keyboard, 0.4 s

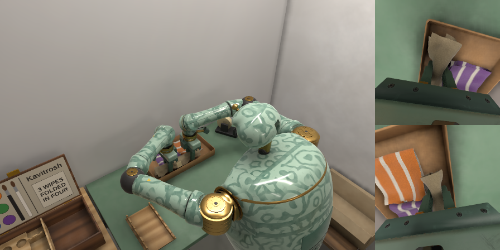R -24 1048 1035, 0 100 0, 58 0 -81, 22. L -128 1048 964, 1 100 1, -58 0 82, 22. Base. Camera 1087, -2 64 77, 100 4 0

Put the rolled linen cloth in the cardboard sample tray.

R> f16 s1 x1 L> d2 f16 s2 x2
